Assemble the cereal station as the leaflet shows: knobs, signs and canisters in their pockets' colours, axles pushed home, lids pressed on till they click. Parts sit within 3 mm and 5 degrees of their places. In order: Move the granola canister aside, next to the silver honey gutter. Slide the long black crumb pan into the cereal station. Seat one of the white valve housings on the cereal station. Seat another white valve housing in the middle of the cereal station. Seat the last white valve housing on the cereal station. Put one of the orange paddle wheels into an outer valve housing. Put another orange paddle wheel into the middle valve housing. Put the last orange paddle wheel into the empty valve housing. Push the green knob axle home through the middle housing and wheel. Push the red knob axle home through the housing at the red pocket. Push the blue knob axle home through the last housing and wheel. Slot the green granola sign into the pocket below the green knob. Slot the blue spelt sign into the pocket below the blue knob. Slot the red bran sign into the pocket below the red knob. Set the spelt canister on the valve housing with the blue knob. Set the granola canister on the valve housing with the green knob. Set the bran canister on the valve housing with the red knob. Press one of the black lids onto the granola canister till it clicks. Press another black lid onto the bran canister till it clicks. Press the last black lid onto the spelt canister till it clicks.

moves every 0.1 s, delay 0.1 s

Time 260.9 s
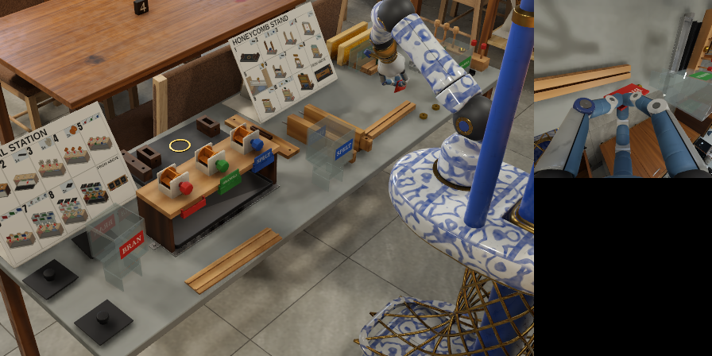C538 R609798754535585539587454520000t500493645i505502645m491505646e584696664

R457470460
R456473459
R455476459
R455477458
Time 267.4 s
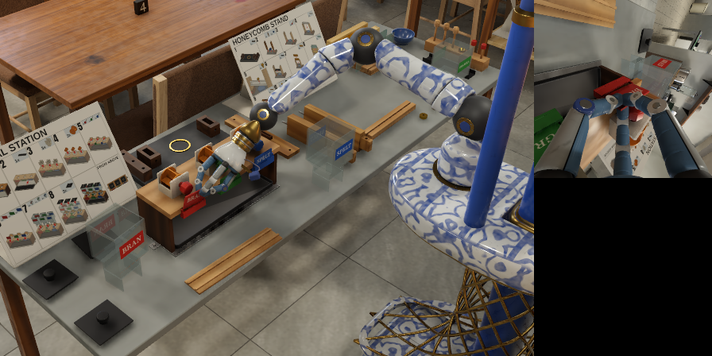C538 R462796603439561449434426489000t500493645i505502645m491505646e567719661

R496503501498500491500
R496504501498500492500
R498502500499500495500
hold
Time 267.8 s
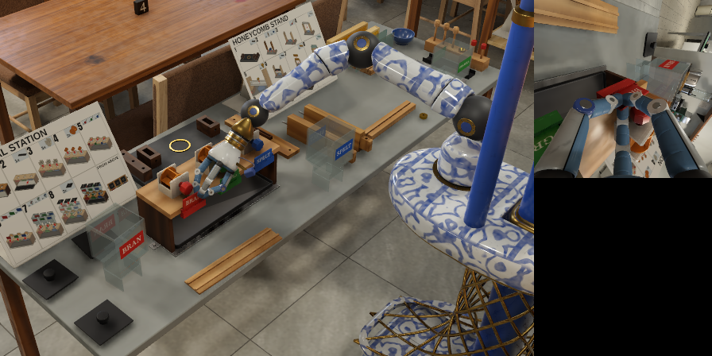C538 R461798603447566447426434491000t500493645i505502645m490505646e565720657

hold
hold
Rt500517490i478488482m526486481
Rt500506496i490495492m514492491
Rt500494501i505504500m500501499
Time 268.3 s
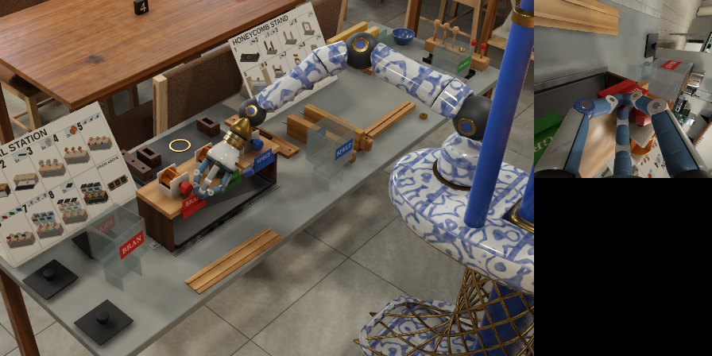C538 R461797603447567447425434491000t500493645i505502645m490505646e565719657

Rt500490502i510507502m495504501
Rt500491502m494504500
Rt500493501i508506502m494504500
Rt500497500i503502501m497501500
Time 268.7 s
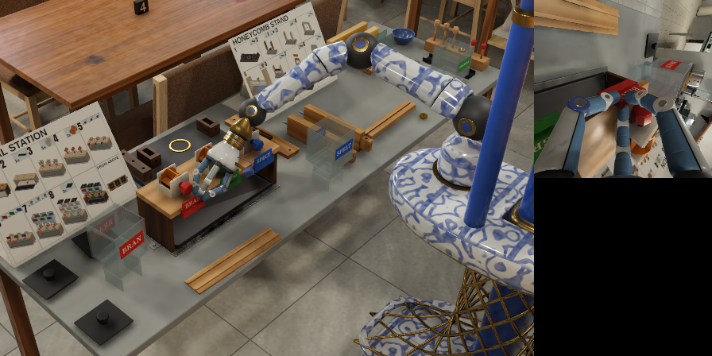C538 R461797603447567447425434491016t500484647i513508646m486508647e565719657

Rt500499500m499500500
Rm501499500
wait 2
R506493506t500494500i505503499m495503500
R511484511t500489500i510506499m490506500
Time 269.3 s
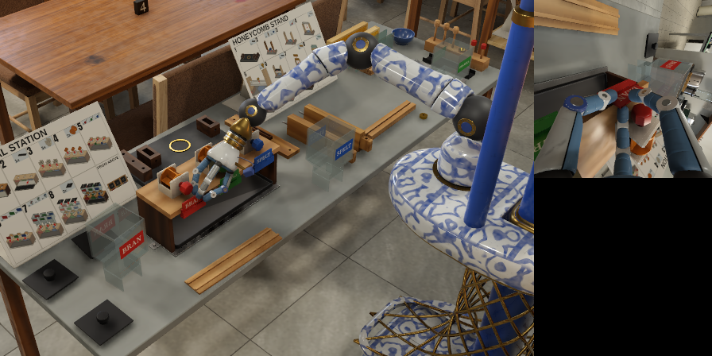C538 R462797604447567447425434491021t500481647i516509647m484509646e565718658

R513474511501500498500t500484500i514508500m486508500
R513467508504500495500t500483500i516509500m484510500e511467495
R520461510511500488500t500482500i517510500m483510500e512451480
R530459516517500482500t500482500i517510500m483510500e513443467
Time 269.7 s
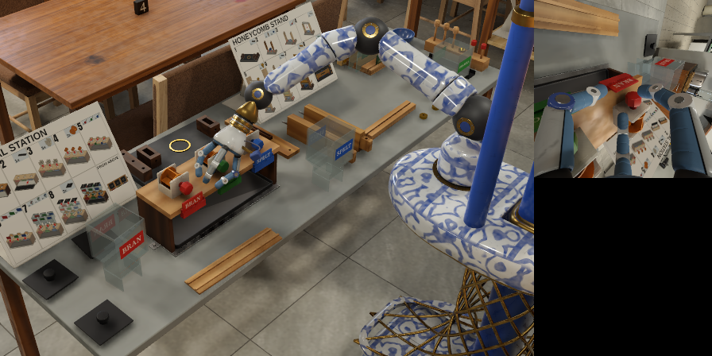C538 R468784609453574453421441487060t500461647i532519647m467519647e571704656

R540461523522500477500t500482500i517510500m483510500
R545468528524500475500t500482500i517510500m483510500
R549475532524501474500t500482500i517509500m483510500
R551481533523501475500t500483500i517509500m483509500
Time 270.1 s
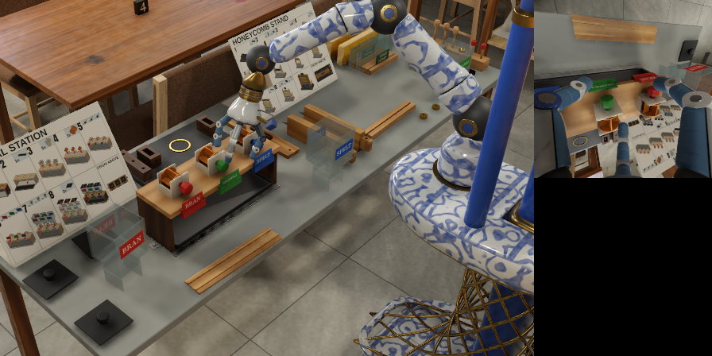C538 R488771621481596480407476473106t500439647i553531647m447531647e577685641

R553486534518501481500t500488500
R554490535512500488500t500492500
R556493537507500493500
R556496536
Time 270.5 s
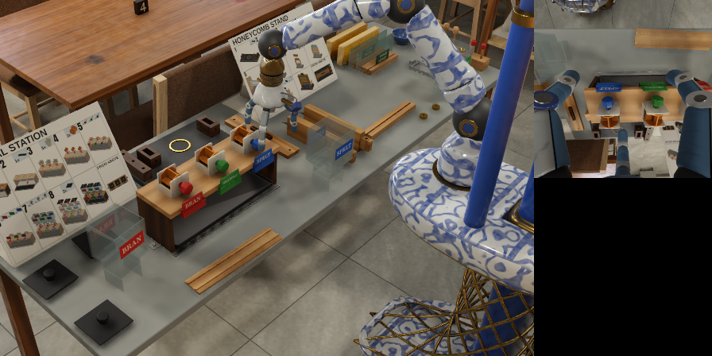C538 R510767636498600499404498471132t500425647i564536647m436537647e588674638

R556498536t500501500
R557499536
R556500536
R553501534
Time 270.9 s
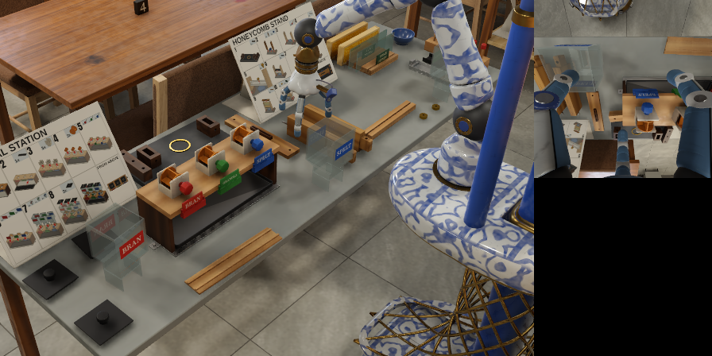C538 R533766652498600500404498471132t500426647i564536647m436537647e605665637

R547502531
R540504526500500498500
R530511520
R520518513
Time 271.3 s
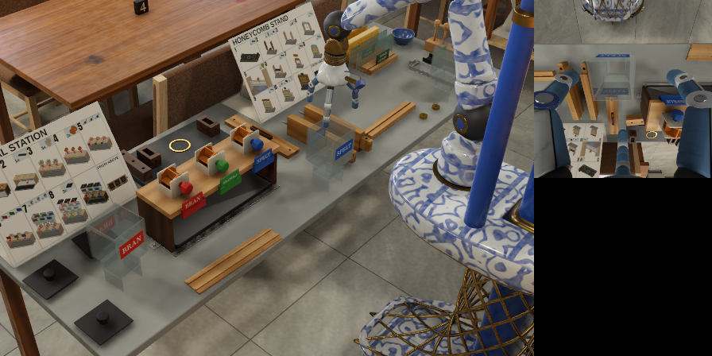C538 R550769663499600500404499471132t500426647i564536647m436537647e614662636

R510521507
R504519503
R501512500
hold
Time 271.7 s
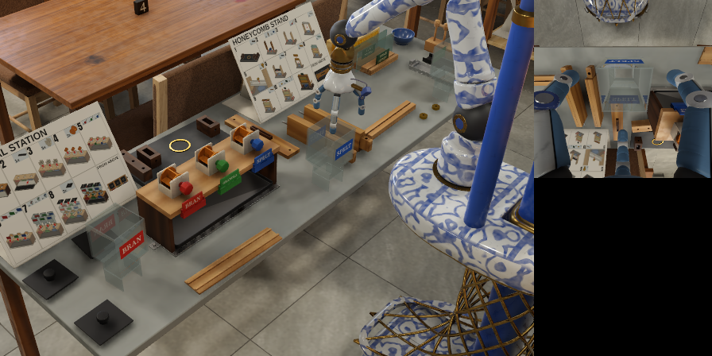C538 R553776665500600500404500471132t500426647i564536647m436537647e612664639

hold
hold
R499508501
R497517502
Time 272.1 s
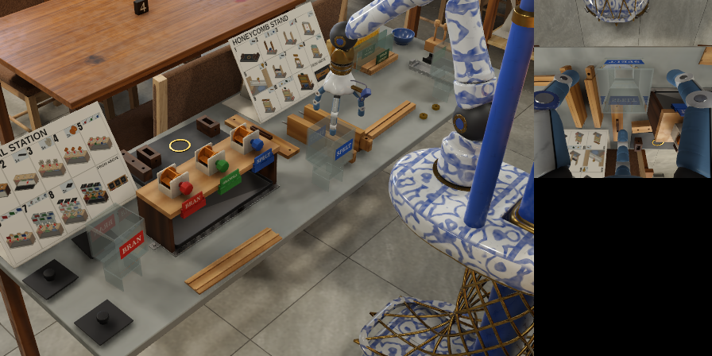C538 R553778665500600500404500471132t500426647i564536647m436537647e612664640

R497522502
R498523502
R499524500
R499524500
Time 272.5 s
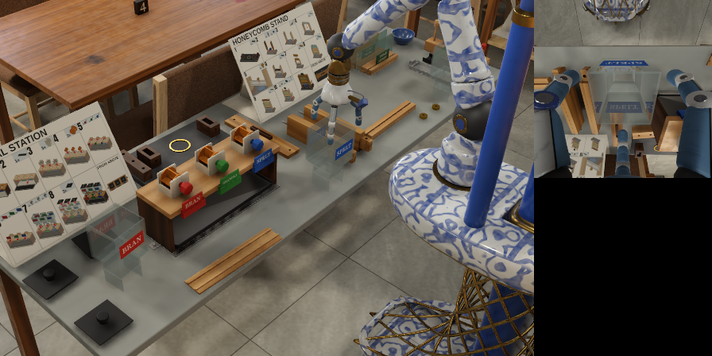C538 R552788666500600500404500471132t500426647i564537647m436537647e607668645

R500520500
R500514500
R501508500
hold
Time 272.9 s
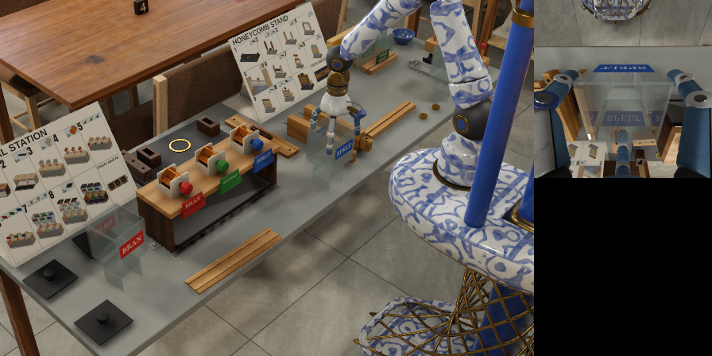C538 R552794666500600500404500471132t500426647i564537647m436537647e603671648

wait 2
Rt500504500i496498500m504498500
hold
Rt500504500
Ri497498500m503498500
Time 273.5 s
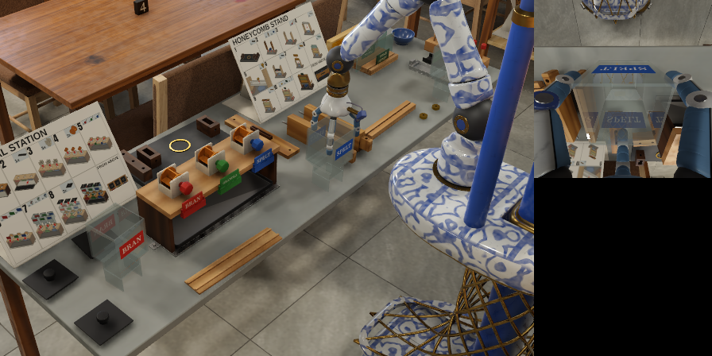C538 R552794666500600500404500471121t500431647i559534647m441534647e603670648

Rt500502500i497498500m503498500
Ri497498500m503498500
Rt500503500i496498500m504498500
Ri501501500
Rt500503500m504498500
Rt500503500m499501500
Rt500503500
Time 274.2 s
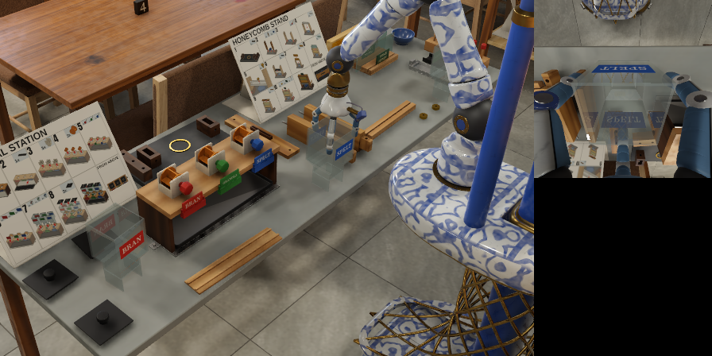C538 R552794666500600500404500471116t500435647i559534647m444532647e603670648

Rt500499500m501500500
Rt500508500i487492501m514492500
Rt500519500i473485500m528484499
Rt500528498i465479497m535480495
Rm532481496
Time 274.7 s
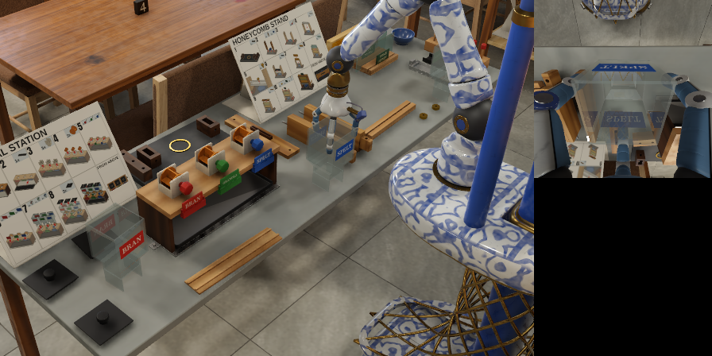C538 R552794666500600500404500471108t500437647i555533647m449530647e604670648

Ri468478497m529484496
hold
Ri469477497m528483496
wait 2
R500489500t500525499i469476497
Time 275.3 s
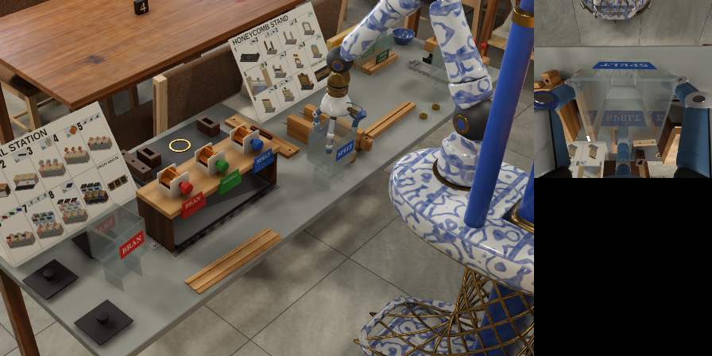C538 R552794666500600500404500471106t500439647i555534647m450529647e604670648

R498477499e513492493
R492465496
R485457491i470475497
R476452485
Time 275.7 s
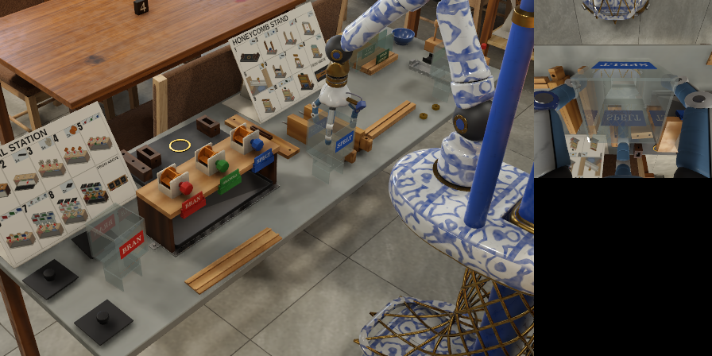C538 R549781664500600500404500471106t500438647i555533647m451529647e608666643

R469450480
R465451476
R463453474500499500500i470474497m527483496
R461457472
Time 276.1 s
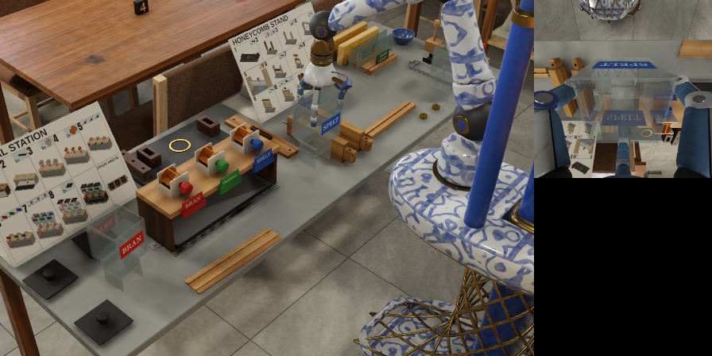C538 R535761654500600500404500471106t500438647i556533647m451529647e607664636

R459458471500499500500
R459461470
R459463469
R459466470
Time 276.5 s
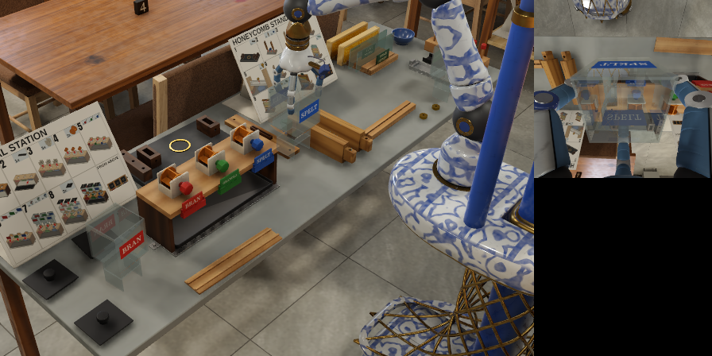C538 R518744641501600500405501470106t500438647i556532647m452529647e598668635

R461468471i469474497m525482496
R466473474
R472479478
R479485484
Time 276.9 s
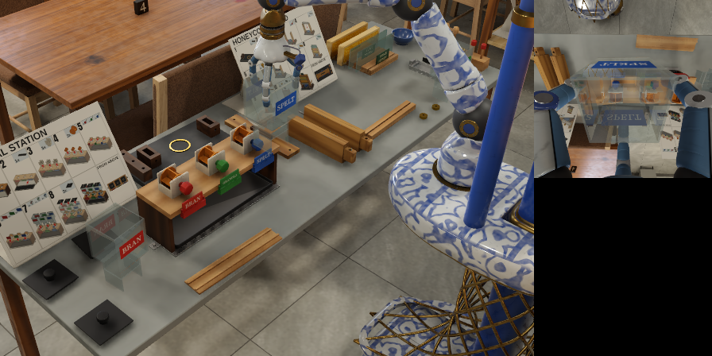C538 R504732630502600500405502469106t500438647i556532647m452529647e584675632

R484489489t501525499m524483497
R492494494
R498498498500500501500
hold
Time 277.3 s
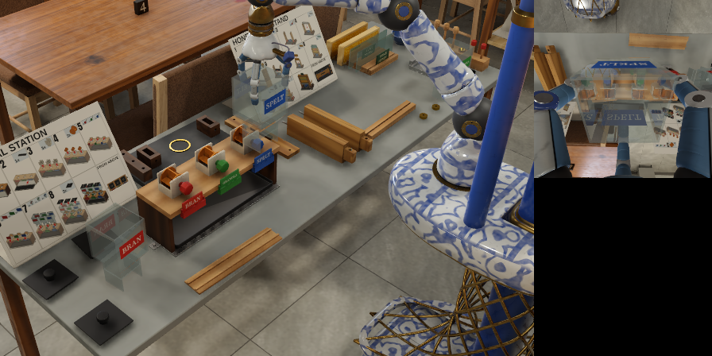C538 R499729626501600500405501469106t500438647i556532647m452529647e580678630

Rt501526499i469473497m523483497
hold
B505497500
B514492499
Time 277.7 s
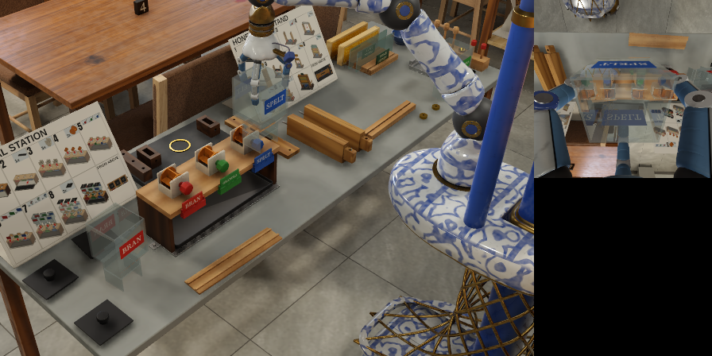C538 R499729627501600501405501469106t500438647i556532647m452529647e580678631

Rt501525499i469473496m522483497 B523487499
R499499503 B530483499
B535480499
Rt501526499m521483497 B538478499
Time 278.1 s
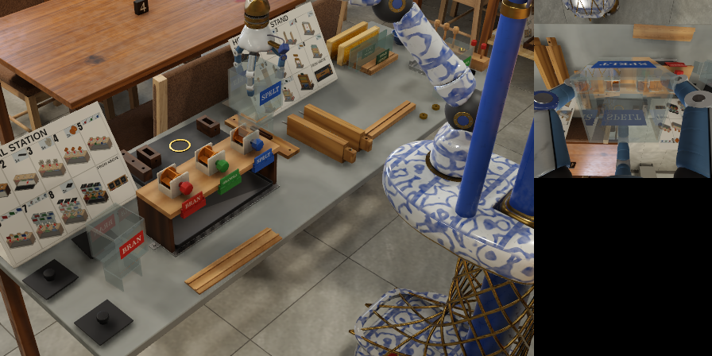C538 R495729641500600500405501470106t500437647i556532647m452529647e576678644

B537478498
B535480498
B529484499
B521488500
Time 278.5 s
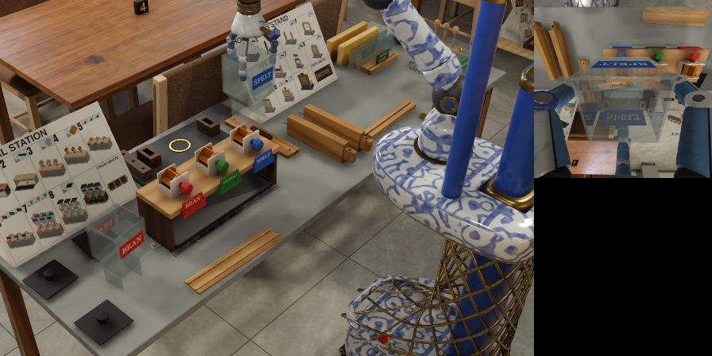C538 R490729658501600500405501470106t500437647i556532647m451528647e571678660

Rt501526499m520484497 B511493500
hold
hold
hold
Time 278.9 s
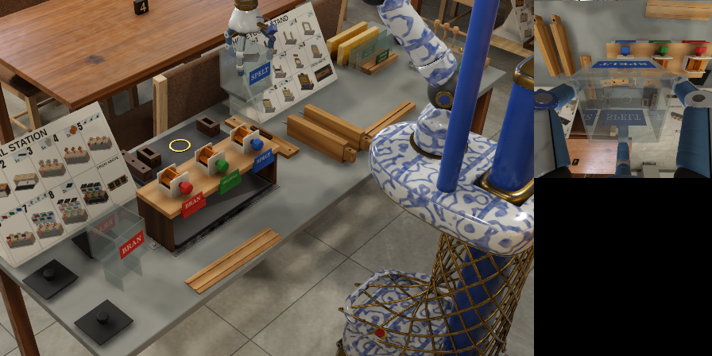C538 R490729660501600500405501470106t500438647i556532647m451528647e570678664

Rt501526499i469472496m519484498
hold
hold
R500509499
R499519497t501526499m518484498
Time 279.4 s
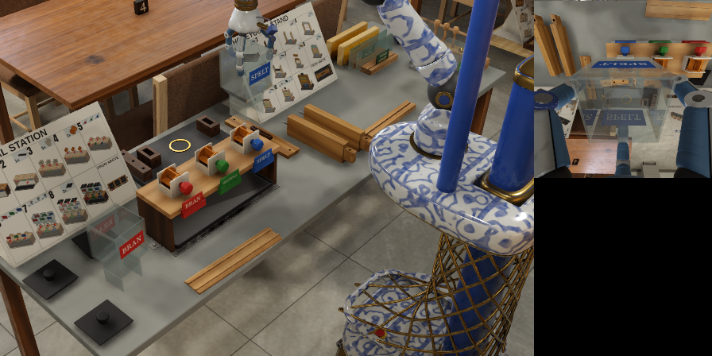C538 R489730661501600500405501470106t500437647i556532647m451528647e570678664

R499522497500499500500t501526499
R499519498t501526499
R500511500t501526499i469471496m517485498
Rt501526499
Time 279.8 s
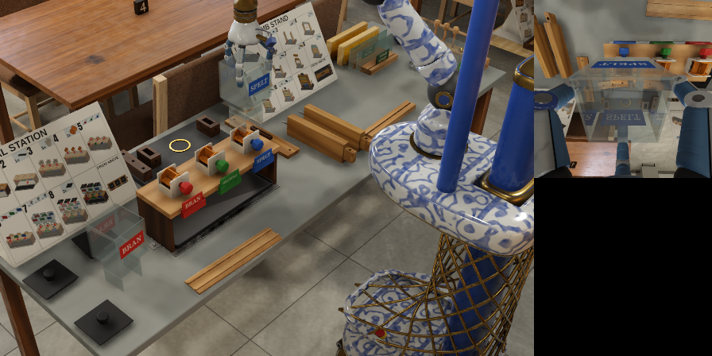C538 R489739660501600500405501469106t500437647i556531647m451528647e570678664

Rt501527499
Rt501527499i470471496
R500500500t501527499i471471496m517486498
R500501500t501527499
R499502500499500500500t501527499m516486498
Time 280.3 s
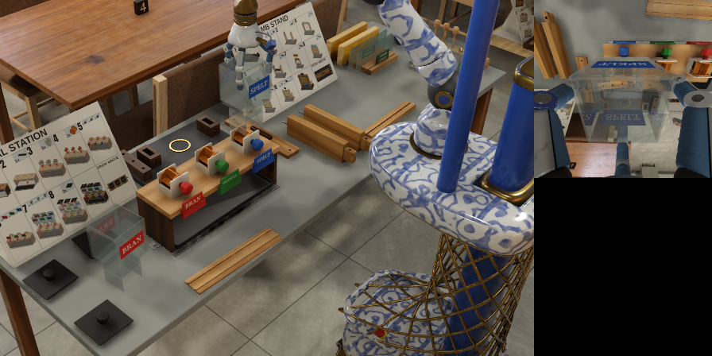C538 R489739660501600500405501469106t500437647i556531648m451527647e570678665

R499502500t501527499
R499503501499500501500t501527499
R499504501t501527499
R500504500t501527499
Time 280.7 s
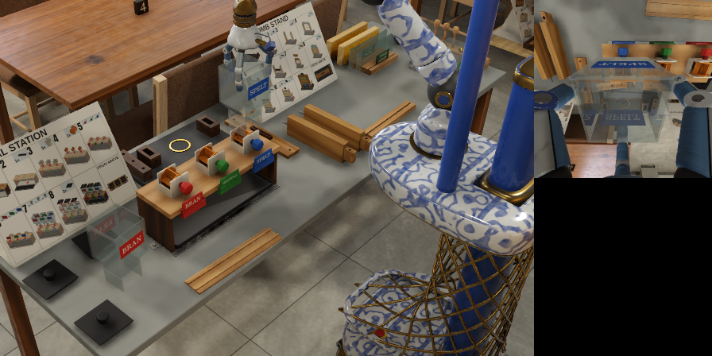C538 R488741660500600499405500469106t500437647i556531648m451527647e570678665

R500505500t502527499m515487498
R501504500t502527499
R501504501t502527499
R500504500t502527499
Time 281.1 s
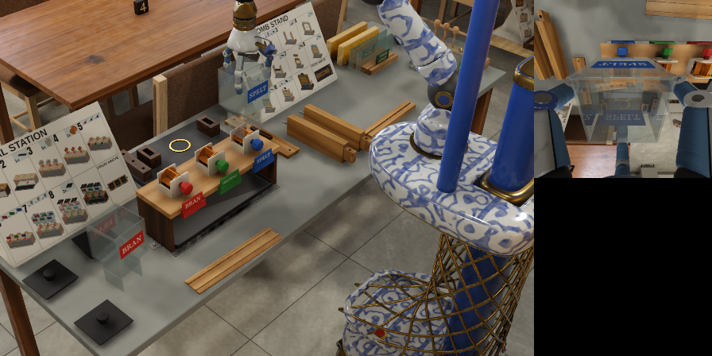C538 R489743660500600499405500469106t500437647i556531648m450528647e570678665

R500505500t502527499
R500505500t502527499
R500505500t502527499
R500504500t502527499
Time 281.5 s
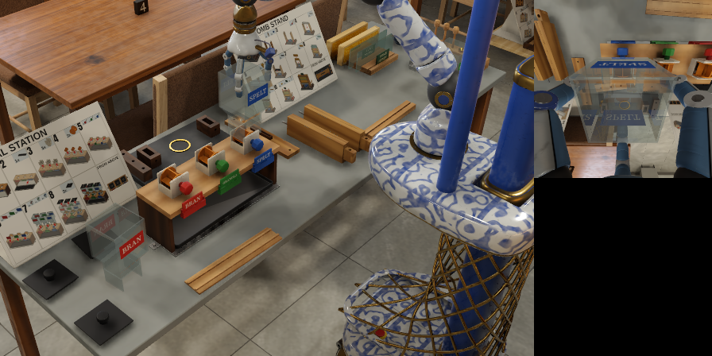C538 R488746660500600499405500469107t500437647i556531648m450527647e570679666

R501504500t502527499
R501504500t502527499
R500504500t502527499
R500505500t502527499
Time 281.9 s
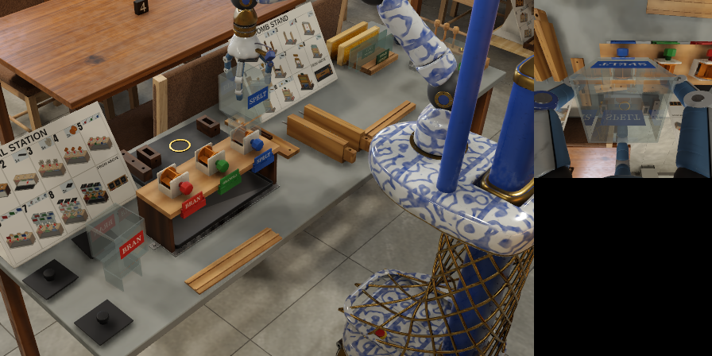C538 R489748660500600499405500469107t500437647i556531648m450527647e570679666

R500505500t502527499
R500504500t502527499m515486498
R500504500t502527499
R501505500t502527499
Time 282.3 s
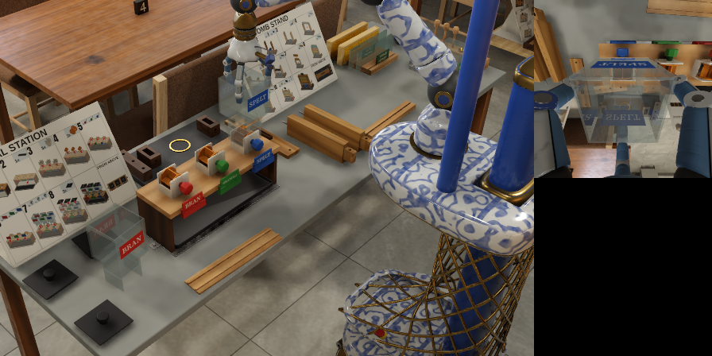C538 R488750660500600499405500469106t500437647i556531648m450527647e570679666

R501504500t502527499i471470495
R500504500t502527499
R500504500t502527499
R500505500t502527499i472471495
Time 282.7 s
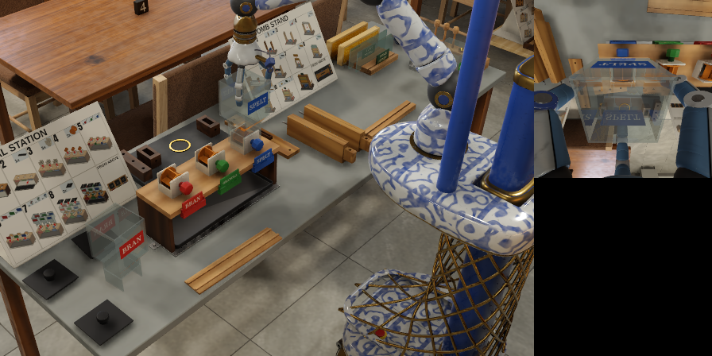C538 R488753660500600499405500470106t500437647i556531647m450527647e569679667

R500504500t502527499
R500504500t502527499
R501505500t502527499i472471496
R501505500t502527499
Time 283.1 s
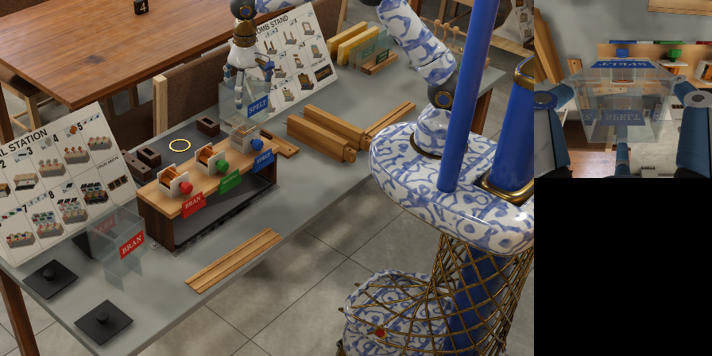C538 R488755660500600499405500470106t500437647i555531647m450527647e569680667

R500504500t501527499
R500504500t501527499
Rt501527499
Rt501527499
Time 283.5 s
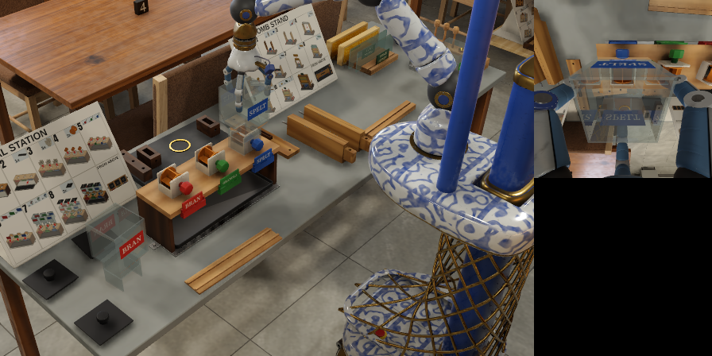C538 R488757660500600499405500470107t500437647i556531647m450527647e569680667

Rt501527499
Rt501527499
R500500500t501520501i476482499m512490500
Rt501507501i493492501m504497500
Rt500499500i501500500m499500500
Rt500499500i502500500m499501500
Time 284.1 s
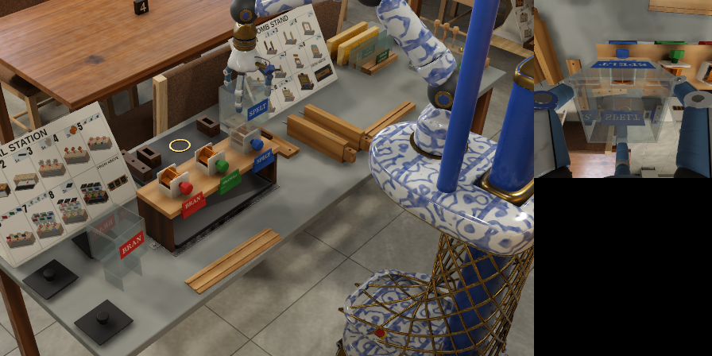C538 R488757660500600499405500470111t500434646i557533647m449528647e569680667

Rt500499500i502500500m499501500
Rt500498500i502500500m498501500
Rt500495500i505502500m494504500
Rt500492500i509505500m490506500
Rt500495500i507504500m492506500
Rt500499500i502502499m495504499
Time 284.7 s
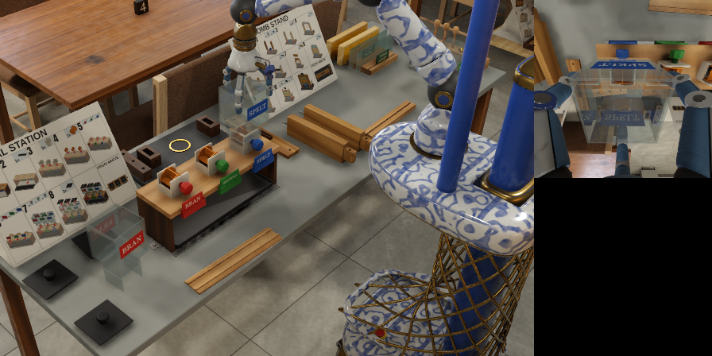C538 R488757660500600499405500470126t500428647i564536647m441532648e569680667

Ri498499499
Ri497499499
Ri498499500
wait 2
R500489500t500498500i502501500m497502500
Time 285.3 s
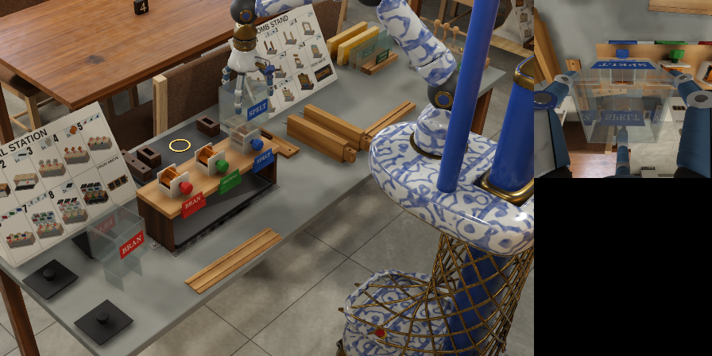C538 R488757660500600499405500470127t500428647i562536647m438535647e569680667

R501477500
R503471501
R507473504
R517481512
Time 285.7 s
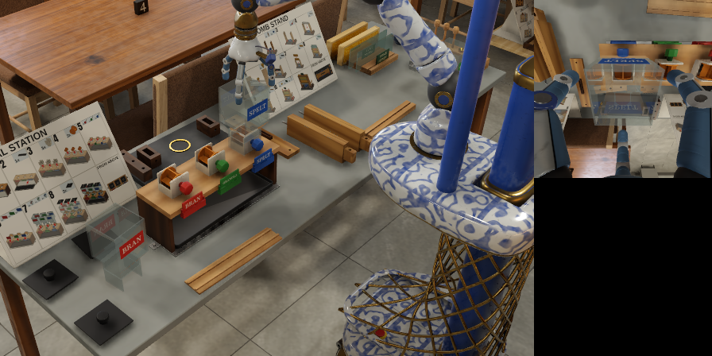C538 R490747661500600499405499470132t500426646i564537647m435537647e571678666

R529489520
R541493528
R549493533
R554493535
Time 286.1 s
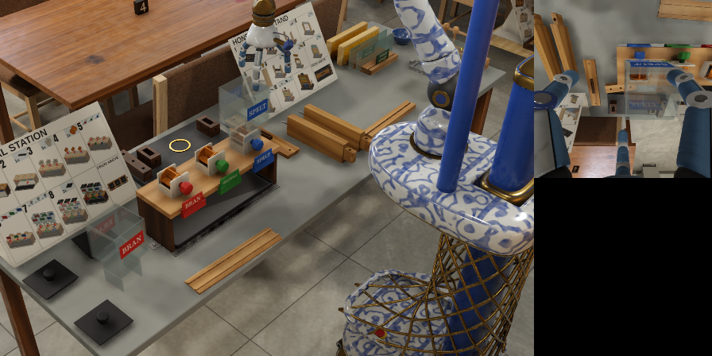C538 R505743672499600499405498470132t500426646i564537647m435537647e587668667

R555495537
R556496537500500498500
R555497537
R555498537
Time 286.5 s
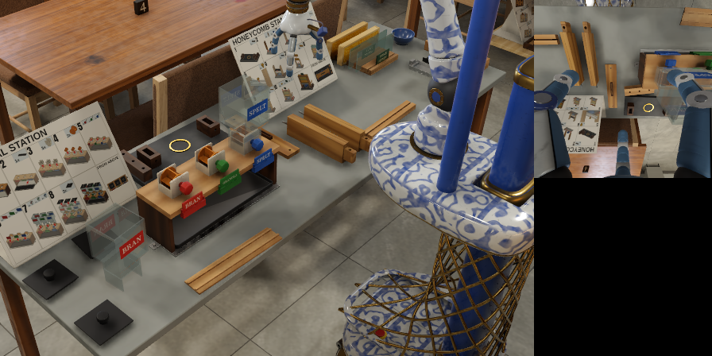C538 R528741688499600499405499470132t500426646i564537647m435537647e604661662

R555499537
R555500537
R555501537500500498500
R555502538
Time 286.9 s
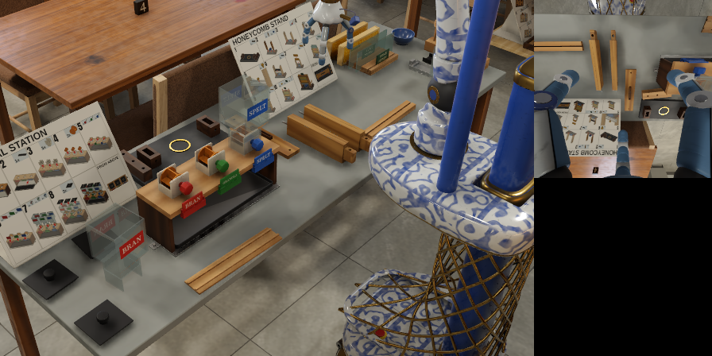C538 R551741704499600499405499470132t500426646i564537647m435537647e614658655

R555503538
R555504538
R555505538500501499500
R555507538
